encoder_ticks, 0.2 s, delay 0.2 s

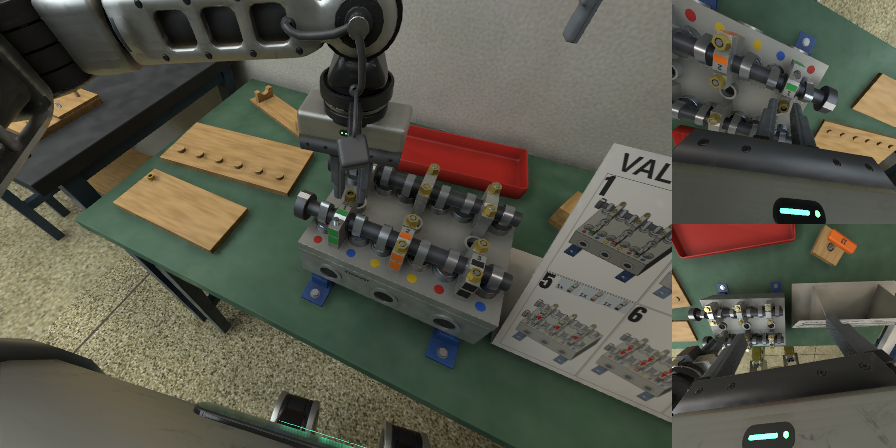R joints 128 33 -108 82 -60 98 -134, 468 -178 359, 0 0 -100, 0 -100 0, 110. L joints 89 29 -85 110 -89 95 79, 384 69 176, 0 0 -100, 4 100 0, 19. Torso joints 387. Base. Head 14 53. Camera 111 18 472, 58 15 -80, 25 -97 0
3505,2426,815,2981,1369,3166,521,110,3064,2377,1086,3301,1037,3129,2944,19,387,0,0,2048,2213,2655

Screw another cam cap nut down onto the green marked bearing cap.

3504,2427,814,2983,1369,3164,522,110,3067,2378,1078,3301,1038,3122,3539,19,389,0,0,2048,2212,2655
